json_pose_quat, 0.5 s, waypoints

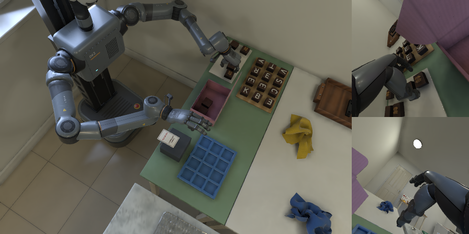R 723 -42 245, 85 14 -50, 50 7 86, 96, tips 17 -13 122, 29 106 123, 6 107 125, -18 107 121. L 623 419 90, -11 18 -98, -94 -33 4, 37, tips 17 -10 124, 27 -83 125, 6 -44 75, -13 -40 67. Base. Camera 847 -447 1197, -22 36 -91, 79 61 5
{"right": {"position": [0.723, -0.042, 0.245], "rotation": [0.322, 0.565, 0.658, 0.381], "gripper": 0.096, "thumb": [0.017, -0.013, 0.122], "index": [0.029, 0.106, 0.123], "middle": [0.006, 0.107, 0.125], "ring": [-0.018, 0.107, 0.121]}, "left": {"position": [0.623, 0.419, 0.090], "rotation": [0.042, -0.809, 0.579, 0.095], "gripper": 0.037, "thumb": [0.017, -0.010, 0.124], "index": [0.027, -0.083, 0.125], "middle": [0.006, -0.044, 0.075], "ring": [-0.013, -0.040, 0.067]}, "base": [0.000, 0.000, 0.000]}

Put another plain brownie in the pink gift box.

{"right": {"index": [0.029, 0.106, 0.124]}, "left": {"position": [0.613, 0.494, 0.064], "rotation": [0.043, -0.814, 0.571, 0.095], "index": [0.027, -0.082, 0.125], "middle": [0.006, -0.044, 0.074], "ring": [-0.013, -0.040, 0.066]}}
